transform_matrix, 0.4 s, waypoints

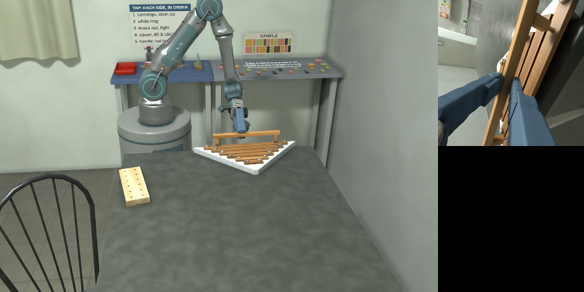R 389 235 822, 83 -31 -47, -44 16 -88, 16. Base. Camera 1700 -596 1584, -77 43 -46, 48 88 0
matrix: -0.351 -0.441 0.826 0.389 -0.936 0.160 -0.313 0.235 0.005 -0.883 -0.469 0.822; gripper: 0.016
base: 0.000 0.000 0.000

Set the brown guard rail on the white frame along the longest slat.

matrix: -0.351 -0.448 0.822 0.388 -0.936 0.153 -0.317 0.236 0.016 -0.881 -0.473 0.816; gripper: 0.000
